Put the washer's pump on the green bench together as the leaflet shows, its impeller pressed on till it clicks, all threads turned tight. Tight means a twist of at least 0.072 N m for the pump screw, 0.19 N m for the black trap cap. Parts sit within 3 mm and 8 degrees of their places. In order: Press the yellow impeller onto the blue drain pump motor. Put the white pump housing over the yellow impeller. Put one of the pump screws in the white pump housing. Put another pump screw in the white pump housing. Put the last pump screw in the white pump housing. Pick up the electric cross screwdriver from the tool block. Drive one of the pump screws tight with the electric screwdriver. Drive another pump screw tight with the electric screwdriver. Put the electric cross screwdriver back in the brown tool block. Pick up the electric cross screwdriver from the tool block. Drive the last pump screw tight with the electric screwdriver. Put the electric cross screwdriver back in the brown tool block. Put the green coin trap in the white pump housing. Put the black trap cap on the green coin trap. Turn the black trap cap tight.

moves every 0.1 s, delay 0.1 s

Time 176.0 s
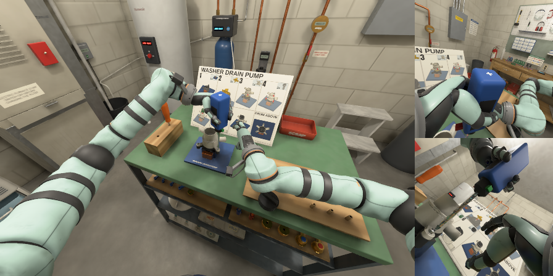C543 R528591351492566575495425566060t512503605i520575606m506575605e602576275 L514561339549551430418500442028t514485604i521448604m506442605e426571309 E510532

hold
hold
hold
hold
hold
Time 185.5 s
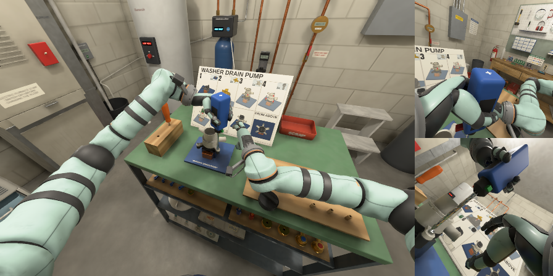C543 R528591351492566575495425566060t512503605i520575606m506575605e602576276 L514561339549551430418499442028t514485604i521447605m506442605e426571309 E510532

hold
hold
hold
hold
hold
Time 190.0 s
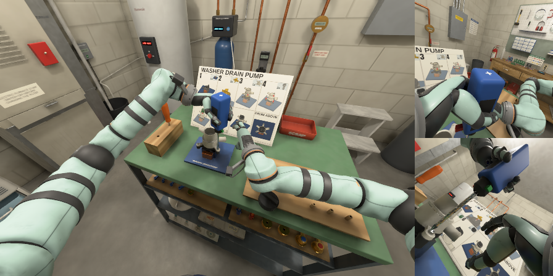C543 R528591351492566575495425566060t512503605i520575606m506575605e602576276 L514561339549551430418499442028t513485604i520447605m506442605e426571309 E510532

hold
hold
hold
hold
hold
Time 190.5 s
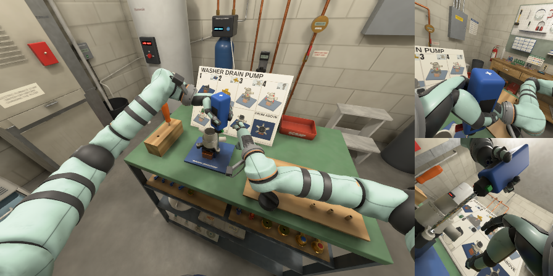C543 R528591351492566575495425566060t512503605i520575606m506575605e602576276 L514561339549551430418499442028t513485604i520447605m506442605e426571309 E510532

hold
hold
hold
hold
hold
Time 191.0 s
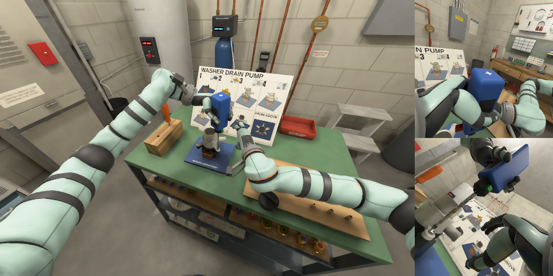C543 R528591351492566575495425566060t512503605i520575606m506575605e602576276 L514561339549551430418499442028t513485604i520447605m506442605e426571309 E510532

hold
hold
hold
hold
hold
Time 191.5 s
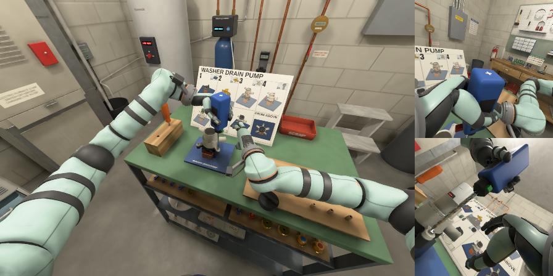C543 R528591351492566575495425566060t512503605i520575606m506575605e602576276 L514561339549551430418499442028t513485604i520447605m506442605e426571309 E510532

hold
hold
hold
hold
hold
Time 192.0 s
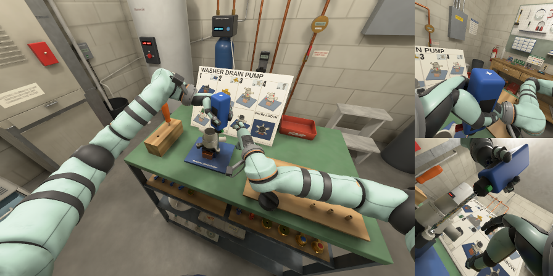C543 R528591351492566575495425566060t512503605i520575606m506575605e602576276 L514561339549551430418499442028t513485604i520447605m506442605e426571309 E510532

hold
hold
hold
hold
hold
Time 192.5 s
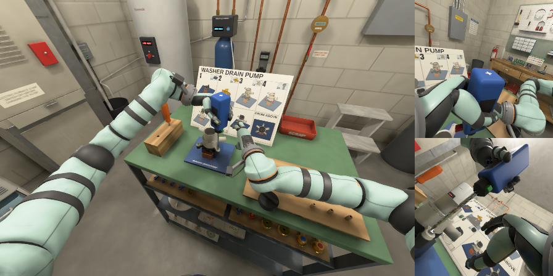C543 R528591351492566575495425566060t512503605i520575606m506575605e602576276 L514561339549551430418499442028t513485604i520447605m506442605e426571309 E510532

hold
hold
hold
hold
hold
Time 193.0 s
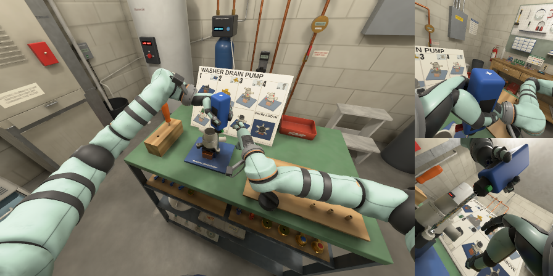C543 R528591351492566575495425566060t512503605i520575606m506575605e602576276 L514561339549551430418499442028t513485604i520447605m506442605e426571309 E510532

hold
hold
hold
hold
hold
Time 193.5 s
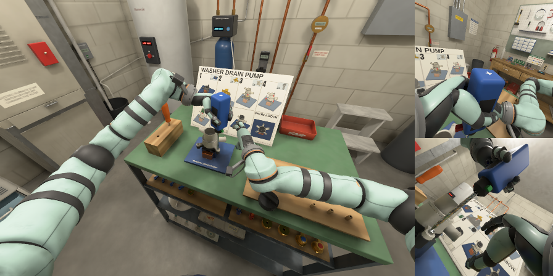C543 R528591351492566575495425566060t512503605i520575606m506575605e602576276 L514561339549551430418499442028t513485604i520447605m506442605e426571309 E510532

hold
hold
hold
hold
hold
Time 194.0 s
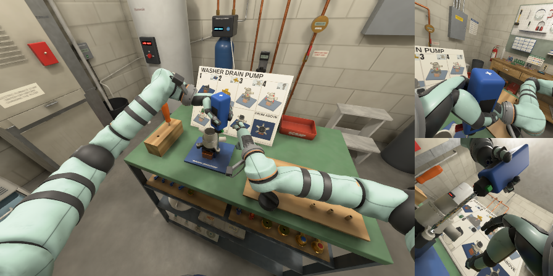C543 R528591351492566575495425566060t512503605i520575606m506575605e602576276 L514561339549551430418499442028t513485604i520447605m506442605e426571309 E510532

hold
hold
hold
hold
hold
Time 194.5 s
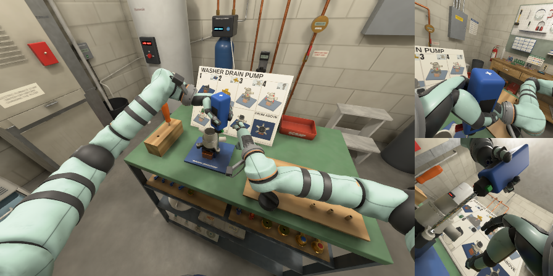C543 R528591351492566575495425566060t512503605i520575606m506575605e602576276 L514561339549551430418499442028t513485604i520447605m506442605e426571309 E510532

hold
hold
hold
hold
hold
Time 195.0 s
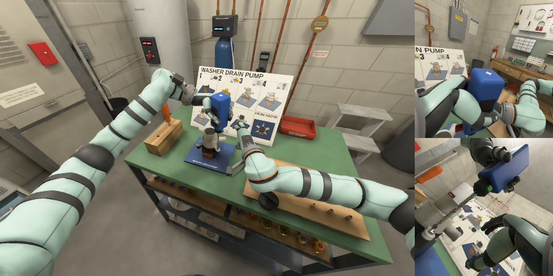C543 R528591351492566575495425566060t512503605i520575606m506575605e602576276 L514561339549551430418499442028t513485604i520447605m506442605e426571309 E510532

hold
hold
hold
hold
hold
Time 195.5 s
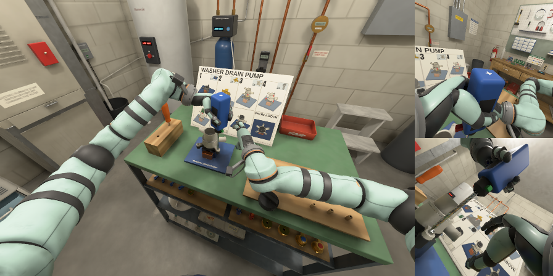C543 R528591351492566575495425566060t512503605i520575606m506575605e602576276 L514561339549551430418499442028t513485604i520447605m506442605e426571309 E510532

hold
hold
hold
hold
hold
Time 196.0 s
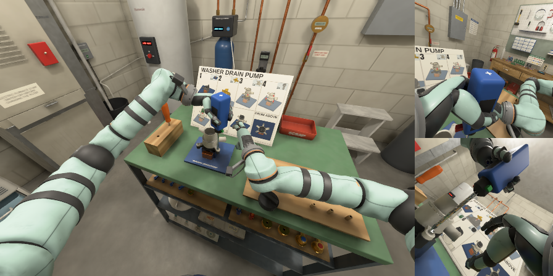C543 R528591351492566575495425566060t512503605i520575606m506575605e602576276 L514561339549551430418499442028t513485604i520447605m506442605e426571309 E510532

hold
hold
hold
hold
hold
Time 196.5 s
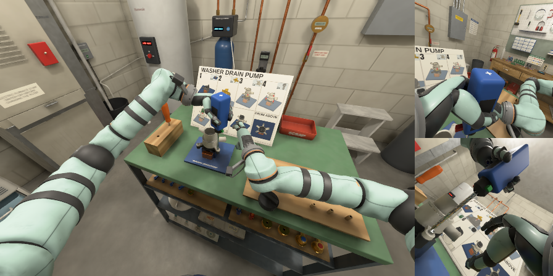C543 R528591351492566575495425566060t512503605i520575606m506575605e602576276 L514561339549551430418499442028t513485604i520447605m506442605e426571309 E510532

hold
hold
Lt496475493i499510497
hold
hold
